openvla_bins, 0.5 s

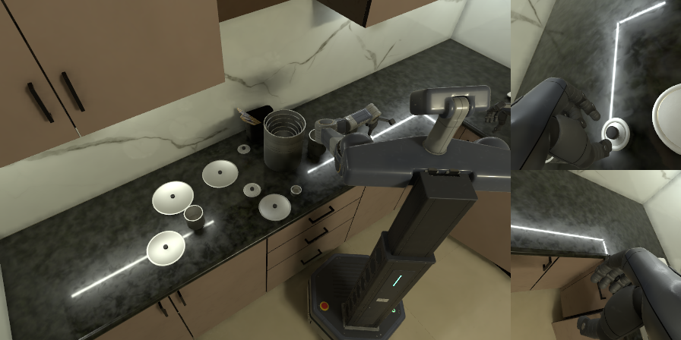R 979 -186 1412, 2 65 76, 7 -76 64, 48, tips 15 15 124, 21 79 125, 4 79 125, -13 80 122, -27 81 109. L 610 -206 1807, 2 64 76, -47 68 -56, 17, tips 15 -24 125, 15 -69 125, 6 -43 75, -10 -40 66, -22 -39 59. Base. Camera 1321, -2 -64 -77

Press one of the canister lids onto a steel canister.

128 128 128 128 128 128 129 128 128 128 128 128 128 128 128 128 128 128 128 128 128 128 128 143 146 128 128 128 44 128 128 128 128 128 128 128 128 128 128 128 128 128 128 128 128 128 128
